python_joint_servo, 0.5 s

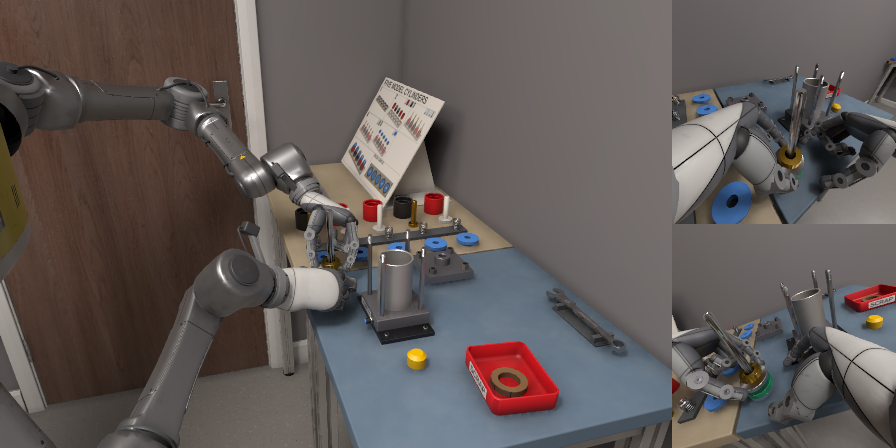R joints 25 27 -53 117 -8 -61 117, 602 9 27, 31 74 -59, 92 -39 0, 41, tips 12 12 134, 16 90 136, 7 47 80, -11 43 71. L joints 61 58 -81 112 51 -23 78, 624 60 42, -20 -59 -78, -94 34 -1, 28, tips 13 -17 134, 17 -75 136, 7 -48 68, -11 -47 60. Torso joints 651. Base. Camera 444 -740 500, 21 89 -42, 97 -24 -2
right.servo_j([0.434, 0.477, -0.932, 2.036, -0.141, -1.059, 2.049])
right.gripper.move(0.041)
right.move_thumb(0.012, 0.012, 0.134)
right.move_index(0.016, 0.090, 0.136)
right.move_middle(0.007, 0.047, 0.080)
right.move_ring(-0.011, 0.043, 0.071)
left.servo_j([1.068, 1.007, -1.411, 1.955, 0.887, -0.394, 1.369])
left.gripper.move(0.028)
left.move_thumb(0.013, -0.017, 0.134)
left.move_index(0.017, -0.075, 0.136)
left.move_middle(0.007, -0.048, 0.068)
left.move_ring(-0.011, -0.047, 0.060)
torso.move(0.651)
base.move(0.000, 0.000, 0.000)

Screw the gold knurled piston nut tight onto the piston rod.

right.move_middle(0.007, 0.047, 0.079)
left.servo_j([1.052, 0.998, -1.408, 1.945, 0.874, -0.391, 1.367])
left.gripper.move(0.030)
left.move_thumb(0.013, -0.016, 0.134)
left.move_index(0.017, -0.076, 0.136)
